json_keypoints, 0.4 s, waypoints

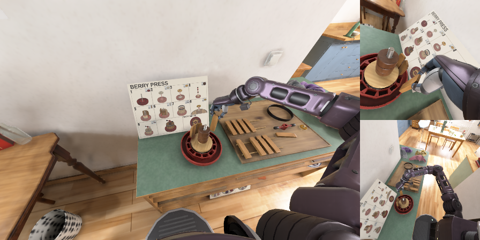R 487 -259 978, -6 6 -100, 69 73 0, 12, tips 13 23 104, 13 56 105, 5 38 53, -8 36 47, -19 35 42. Base. Camera 129 -18 1380, 67 -13 -74, -19 -98 0
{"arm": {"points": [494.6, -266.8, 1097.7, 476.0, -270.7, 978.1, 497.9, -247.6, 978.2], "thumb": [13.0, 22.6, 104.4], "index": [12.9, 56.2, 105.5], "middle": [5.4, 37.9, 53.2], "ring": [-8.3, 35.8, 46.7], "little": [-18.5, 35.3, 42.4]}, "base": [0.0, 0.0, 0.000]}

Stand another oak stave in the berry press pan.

{"arm": {"points": [498.1, -226.7, 1084.0, 482.8, -228.2, 964.6, 492.8, -210.8, 964.8], "thumb": [14.5, 34.9, 101.3], "index": [14.3, 44.6, 101.7], "middle": [5.4, 38.0, 53.1], "ring": [-8.3, 36.0, 46.5], "little": [-18.3, 35.3, 42.4]}, "base": [0.0, 0.2, 0.000]}
